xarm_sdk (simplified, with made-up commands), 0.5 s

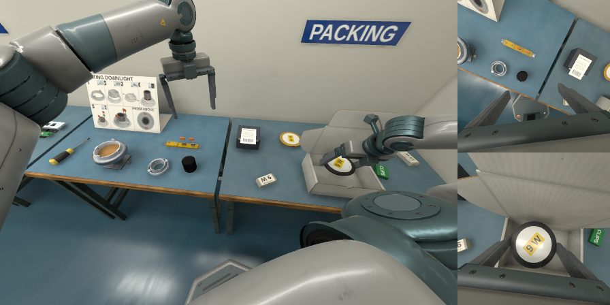R 286 -606 917, 32 -21 -93, -54 -84 0, 119. L 616 -138 1103, 0 0 -100, 0 -100 0, 128. Base. Camera 125 -38 1410, 61 -29 -74, -43 -90 0
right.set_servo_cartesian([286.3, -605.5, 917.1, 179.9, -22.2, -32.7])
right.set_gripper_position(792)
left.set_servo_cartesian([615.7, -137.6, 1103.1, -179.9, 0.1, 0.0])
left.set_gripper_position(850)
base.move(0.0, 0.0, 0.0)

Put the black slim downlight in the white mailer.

right.set_servo_cartesian([287.4, -606.8, 873.9, 179.9, -22.2, -32.7])
right.set_gripper_position(757)
left.set_servo_cartesian([615.5, -137.5, 1103.3, -180.0, 0.1, 0.0])
